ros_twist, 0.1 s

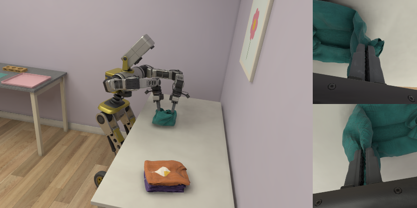R 364 -36 921, 21 4 -98, -33 94 -3, 5. L 461 3 922, -6 -16 -99, 33 -93 13, 3. Base. Camera 1130 -1558 1735, -42 81 -41, 87 49 8

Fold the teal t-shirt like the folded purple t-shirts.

right_twist: {linear: {x: -0.040, y: 0.114, z: 0.008}, angular: {x: -0.04, y: -0.07, z: 0.00}}
right_gripper: {position: 0.007}
left_twist: {linear: {x: -0.035, y: 0.124, z: 0.012}, angular: {x: -0.13, y: 0.00, z: 0.00}}
left_gripper: {position: 0.003}
cmd_vel: {linear: {x: 0.000, y: 0.000}, angular: {z: 0.00}}
